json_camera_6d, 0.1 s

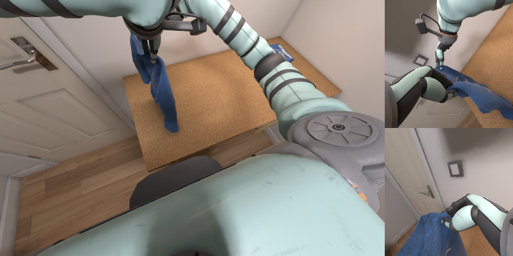R -166 -290 399, -67 69 25, -58 -71 40, 0, tips 15 35 103, 19 47 105, 7 46 105. L -103 -180 330, -17 41 89, 34 88 -34, 1, tips 14 -34 104, 19 -48 106, 3 -48 105. Base. Camera 1396, 3 -42 -91
{"right": {"position": [-0.166, -0.290, 0.399], "rotation": [-0.458, -0.126, -0.880, -0.580, -0.708, 0.403], "gripper": 0.000, "thumb": [0.015, 0.035, 0.103], "index": [0.019, 0.047, 0.105], "middle": [0.007, 0.046, 0.105]}, "left": {"position": [-0.103, -0.180, 0.330], "rotation": [0.924, -0.247, 0.292, 0.342, 0.876, -0.340], "gripper": 0.001, "thumb": [0.014, -0.034, 0.104], "index": [0.019, -0.048, 0.106], "middle": [0.003, -0.048, 0.105]}, "base": [0.000, 0.000, 0.000]}

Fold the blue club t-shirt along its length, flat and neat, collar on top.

{"right": {"position": [-0.150, -0.292, 0.414], "rotation": [-0.447, -0.140, -0.884, -0.581, -0.706, 0.405], "gripper": 0.000, "thumb": [0.018, 0.066, 0.083], "index": [0.016, 0.024, 0.092], "middle": [0.005, 0.035, 0.098]}, "left": {"position": [-0.086, -0.182, 0.344], "rotation": [0.924, -0.239, 0.300, 0.337, 0.879, -0.338], "gripper": 0.000, "thumb": [0.015, -0.051, 0.097], "index": [0.017, -0.035, 0.101], "middle": [0.004, -0.042, 0.102]}, "base": [0.000, 0.000, 0.000]}
